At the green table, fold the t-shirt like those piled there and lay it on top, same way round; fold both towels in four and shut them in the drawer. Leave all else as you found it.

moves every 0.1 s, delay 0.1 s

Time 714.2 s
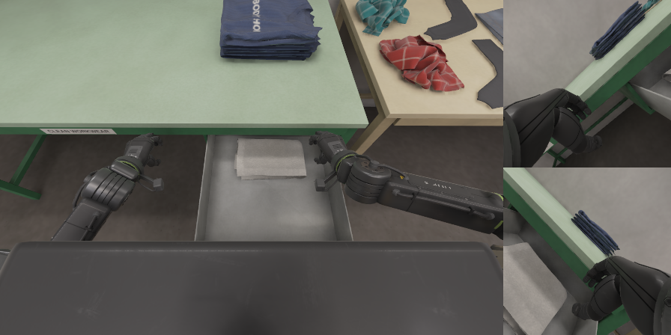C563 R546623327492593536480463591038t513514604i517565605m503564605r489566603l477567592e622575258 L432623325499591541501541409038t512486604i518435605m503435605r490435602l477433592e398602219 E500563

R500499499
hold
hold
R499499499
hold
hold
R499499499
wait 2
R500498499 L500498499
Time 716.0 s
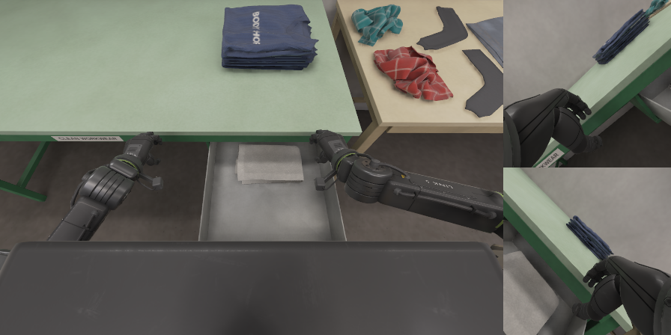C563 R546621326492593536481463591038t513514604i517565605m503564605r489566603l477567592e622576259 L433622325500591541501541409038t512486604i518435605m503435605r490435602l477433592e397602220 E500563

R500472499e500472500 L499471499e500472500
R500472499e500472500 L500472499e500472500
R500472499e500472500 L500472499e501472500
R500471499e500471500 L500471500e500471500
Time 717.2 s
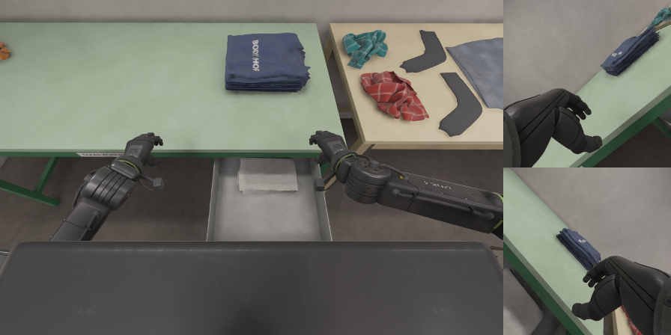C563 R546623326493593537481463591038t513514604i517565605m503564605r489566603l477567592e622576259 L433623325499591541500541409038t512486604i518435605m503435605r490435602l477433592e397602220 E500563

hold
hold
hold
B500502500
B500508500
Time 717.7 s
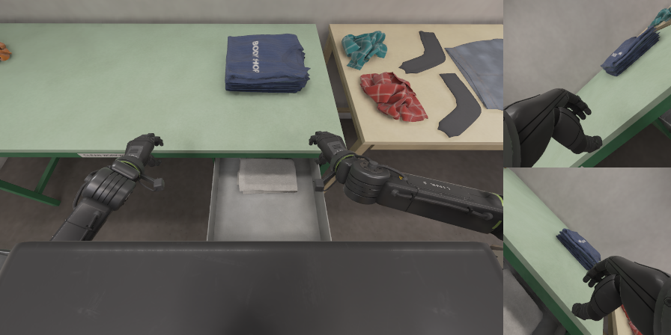C563 R546623326492593536481463591038t513514604i517565605m503564605r489566603l477567592e622576258 L433624325500591541501541409038t512486604i518435605m503435605r490435602l477433592e397601219 E500563

B500515500
B500523500
B500530499
B500537499
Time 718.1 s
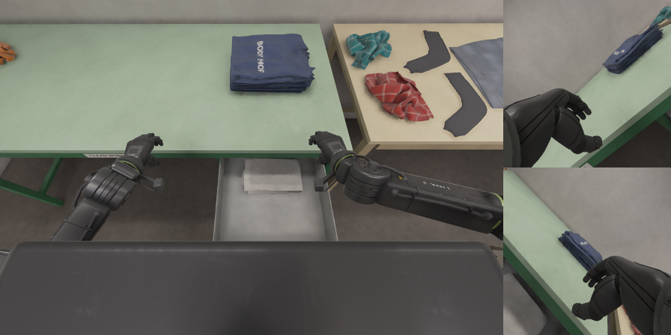C563 R546623326492593536481463591038t513514604i517565605m503564605r489566603l477567592e623576259 L432623325499591541500541409038t512486604i518435605m503435605r490435602l477433592e398601219 E500563

B500544499
B500550500
B500555499
B500559499
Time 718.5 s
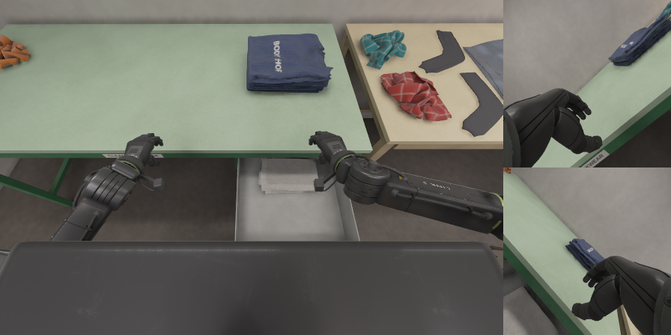C563 R546623326492593537481463591038t513514604i517565605m503564605r489566603l477567592e624576258 L432623325499591541501541409038t512486604i518435605m503435605r490435602l477433592e400601219 E500563

B501563499
B501566500
B500569499
B500570499
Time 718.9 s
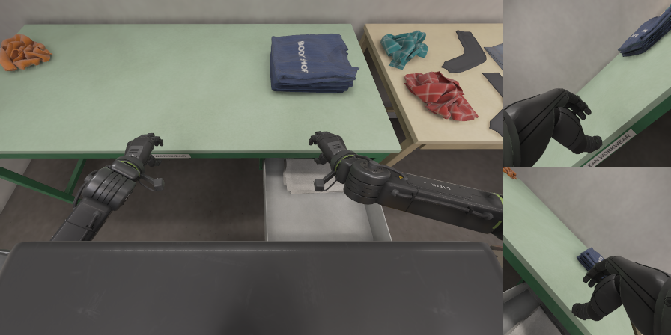C563 R546623326492593536481463591038t513514604i517565605m503564605r489566603l477567592e626576258 L432623325499591541501541409038t512486604i518435605m503435605r490435602l477433592e401601219 E500563

B500571499
B500571499
B500570499
B500568499
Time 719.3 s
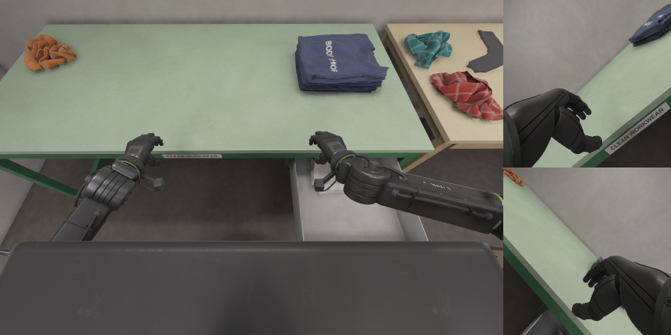C563 R546623326493593536481463591038t513514604i517565605m503564605r489566603l477567592e626576259 L433624325500591541501541409038t512486604i518435605m503435605r490435602l477433592e401601220 E500563

B500566499
B500562499
B500558499
B500553500
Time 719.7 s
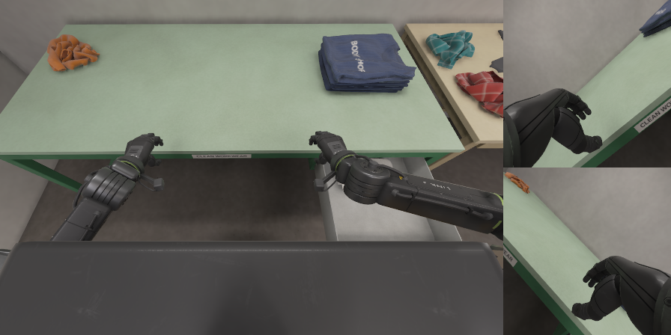C563 R547623326493593536481463591038t513514604i517565605m503564605r489566603l477567592e626576258 L433624325500591541501541409038t512486604i518435605m503435605r490435602l477433592e401601220 E500563

B501548500
B501542499
B500535499
B500528500
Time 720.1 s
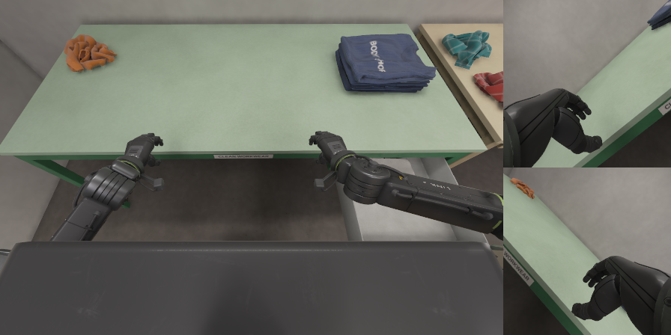C563 R547623326493593536481463591038t513514604i517565605m503564605r489566603l477567592e625576258 L433624325500591541501541409038t512486604i518435605m503435605r490435602l477433592e400601219 E500563

B500521500
B500513500
hold
hold
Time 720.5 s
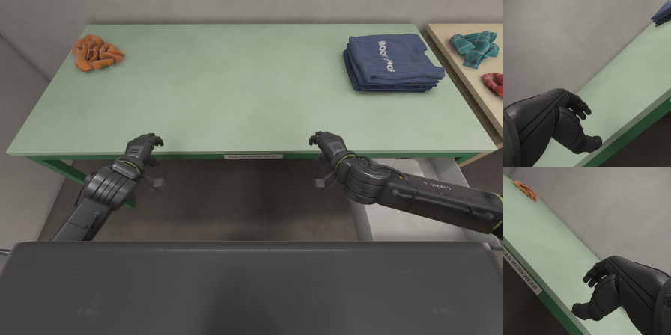C563 R547623326493593536481463591038t513514604i517565605m503564605r489566603l477567592e624576258 L433624325500591541501541409038t512486604i518435605m503435605r490435602l477433592e399601220 E500563

hold
hold
hold
hold
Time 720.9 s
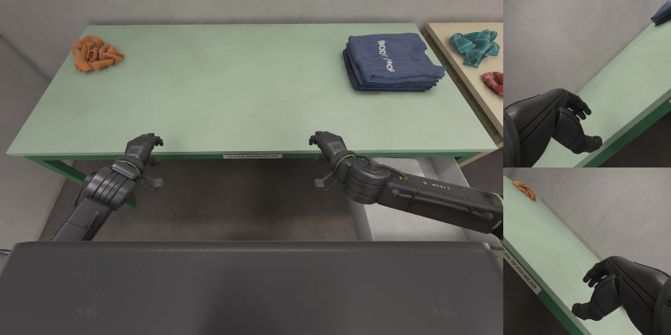C563 R546623326492593536481463591038t513514604i517565605m503564605r489566603l477567592e622576258 L432623325499591541501541409038t512486604i518435605m503435605r490435602l477433592e397601219 E500563

E507493
E529473
E561445
E589419
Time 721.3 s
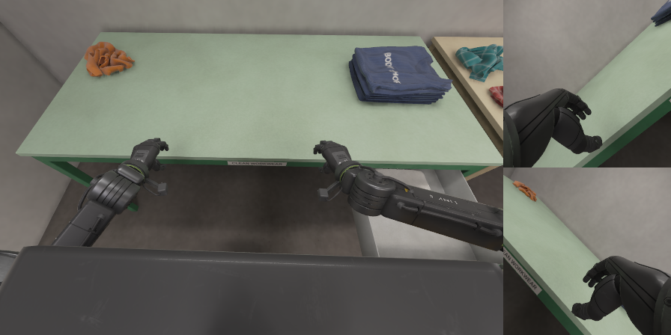C560 R552624322495593537486463592038t513514604i517565605m503564605r489566603l477567592e623577250 L438624328502591541495541409038t512486604i518435605m503435605r490435602l477433592e397602225 E504560

E602407
E594414
E567440
hold
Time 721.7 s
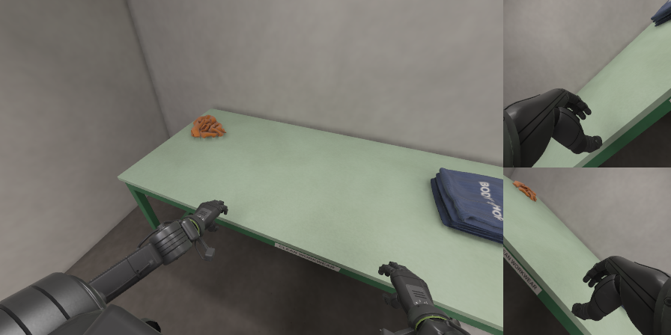C539 R583631290510593536523463590038t513514604i517565605m503564605r489566603l477567592e620584195 L481632340518591536459541418038t512486604i518435605m503435605r490435602l477433592e402610261 E527539

hold
hold
hold
hold
hold
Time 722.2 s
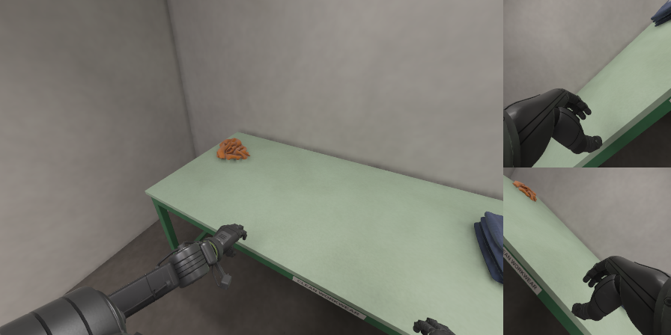C534 R588633282513593535531463587038t513514604i517565605m503564605r489566603l477567592e617586185 L490633340521591535453541422038t512486604i518435605m503435605r490435602l477433592e405611269 E532534

hold
B501502500
B504506500
B507512500
B511518500
B515524500
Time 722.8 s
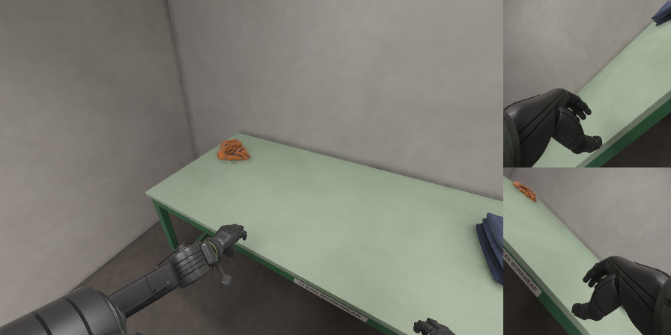C534 R588633283513593535531463587038t513514604i517565605m503564605r489566603l477567592e616586186 L490633341521591535453541422038t512486604i518435605m503435605r490435602l477433592e404611270 E532534

B518530500
B521535500
B524540501
B526544501
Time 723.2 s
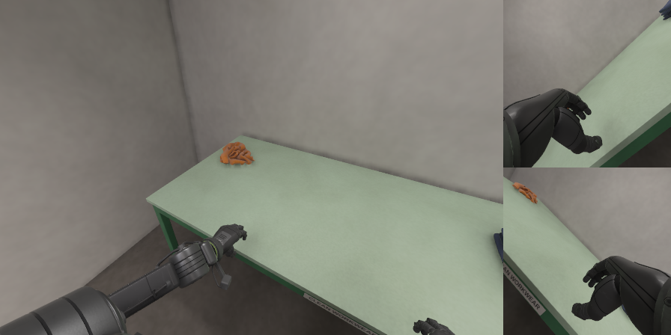C534 R588633283513593535531463587038t513514604i517565605m503564605r489566603l477567592e617586185 L490633341521591535453541422038t512486604i518435605m503435605r490435602l477433592e405611270 E532534

B529548500
B531551500
B533555500
B534558501
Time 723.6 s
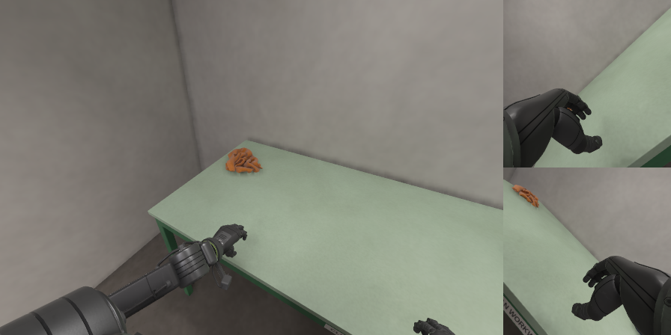C534 R588633282513593535531463587038t513514604i517565605m503564605r489566603l477567592e617586185 L490633341521591535453541422038t512486604i518435605m503435605r490435602l477433592e405611270 E532534

B536560501
B537561501
B538562500
B538563500
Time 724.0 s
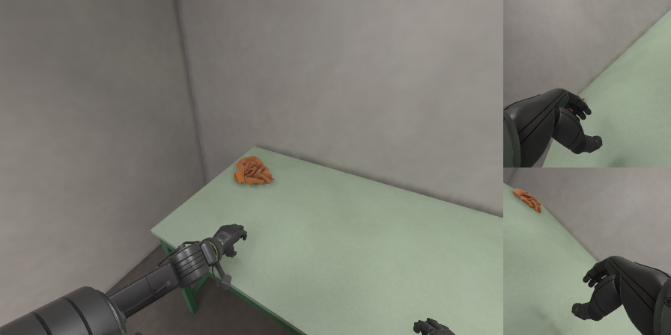C534 R588633282513593535531463587038t513514604i517565605m503564605r489566603l477567592e617586185 L490633341521591535453541422038t512486604i518435605m503435605r490435602l477433592e405611269 E532534

B538563500
B537563501
B537562501
B536560500
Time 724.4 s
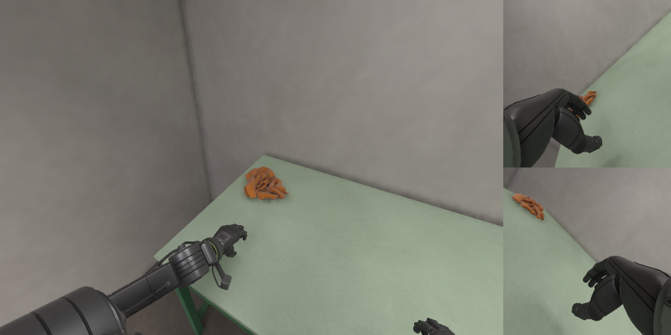C534 R588633282513593535531463587038t513514604i517565605m503564605r489566603l477567592e617586185 L490633340521591535453541422038t512486604i518435605m503435605r490435602l477433592e405611269 E532534

B534557500
B532554500
B531551501
B529547500
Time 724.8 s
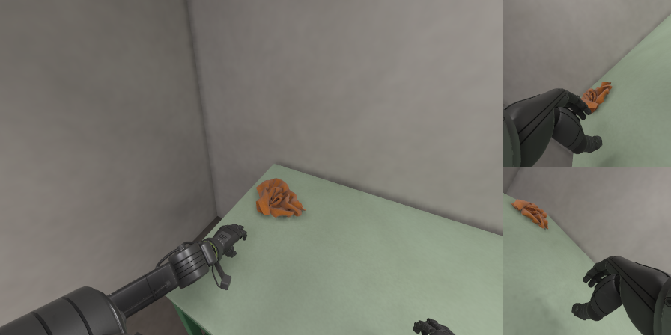C535 R588633282513593535531463588038t513514604i517565605m503564605r489566603l477567592e617585184 L490633340521591535453540422038t512486604i518435605m503435605r490435602l477433592e405611269 E532534

B526543500
B523539500
B520534501
B517528500
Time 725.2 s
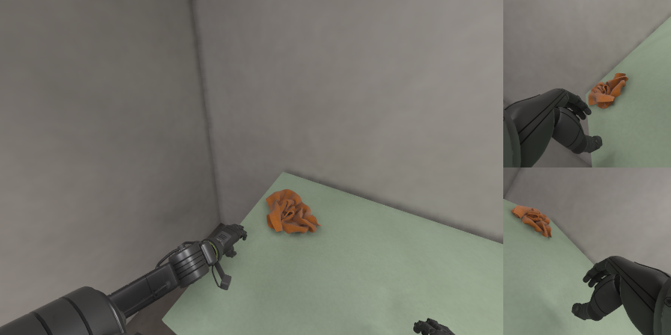C535 R588633282513593535531463588038t513514604i517565605m503564605r489566603l477567592e617585184 L490633340521591535453540422038t512486604i518435605m503435605r490435602l477433592e405611268 E532534

B514523500
B510517500
B507511500
B503505500
